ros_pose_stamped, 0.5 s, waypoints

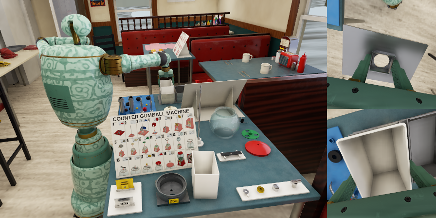R 609 -326 125, 1 0 -100, 49 -87 1, 100. L 412 260 278, 0 0 -100, -49 87 0, 43. Base. Camera -926 -986 778, 81 37 -46, 39 -92 -4
right_pose: {position: {x: 0.6092, y: -0.3260, z: 0.1251}, orientation: {x: 0.967, y: 0.255, z: 0.003, w: 0.003}}
right_gripper: {position: 0.0997}
left_pose: {position: {x: 0.4123, y: 0.2597, z: 0.2784}, orientation: {x: 0.251, y: -0.968, z: 0.001, w: 0.002}}
left_gripper: {position: 0.0428}
base: {forward: 0.0000, left: 0.0000, turn_left: 0.000}

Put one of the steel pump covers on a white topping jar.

right_pose: {position: {x: 0.6088, y: -0.3257, z: 0.1256}, orientation: {x: 0.967, y: 0.256, z: 0.004, w: -0.004}}
right_gripper: {position: 0.1100}
left_pose: {position: {x: 0.4118, y: 0.2598, z: 0.2796}, orientation: {x: 0.252, y: -0.968, z: 0.001, w: 0.002}}
left_gripper: {position: 0.0327}
base: {forward: 0.0001, left: 0.0000, turn_left: 0.000}
